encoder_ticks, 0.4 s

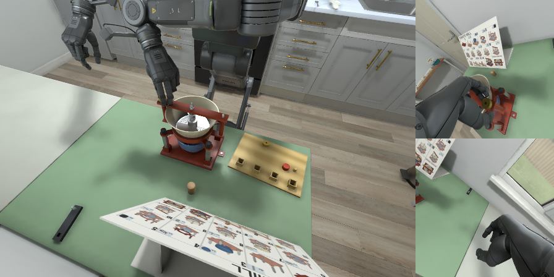R joints 97 88 -86 125 71 -67 41, 413 -374 231, 0 0 -100, 100 -1 0, 16, tips 15 25 124, 15 69 125, 7 44 74, -10 40 66, -21 39 60. L joints 101 -10 -97 77 72 -110 133, 463 -84 202, 0 0 -100, -64 -77 0, 34, tips 15 -22 124, 23 -71 126, 6 -72 125, -10 -40 66, -22 -39 59. Torso joints 271. Base. Camera 866 191 562, -62 -19 -76, -32 95 3
3155,3054,1067,3472,2856,1285,2516,16,15,25,124,15,69,125,7,44,74,-10,40,66,-21,39,60,3193,1934,946,2925,2872,794,3559,34,15,-22,124,23,-71,126,6,-72,125,-10,-40,66,-22,-39,59,271,0,0,2048

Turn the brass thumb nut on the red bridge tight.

3155,3054,1067,3473,2855,1285,2517,16,15,25,124,16,68,125,6,44,74,-10,40,66,-21,39,60,3197,1948,944,2953,2860,813,3528,21,15,-29,124,23,-63,126,6,-64,125,-10,-40,66,-21,-39,60,271,0,0,2048
